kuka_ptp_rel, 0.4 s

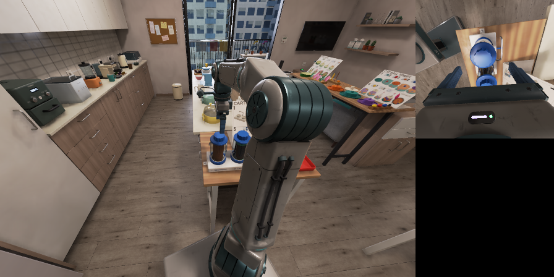R joints 56 12 44 91 -9 80 98, 484 -149 270, 0 -1 -100, 95 -32 0, 110. Torso joints 499. Base. Camera 3 117 622, 72 -30 -63, -39 -92 0

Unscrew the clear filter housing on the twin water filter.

PTP_REL {A1 -0.33, A2 -0.14, A3 -0.55, A4 1.64, A5 0.12, A6 -1.56, A7 2.52}
GRIP(97.0)
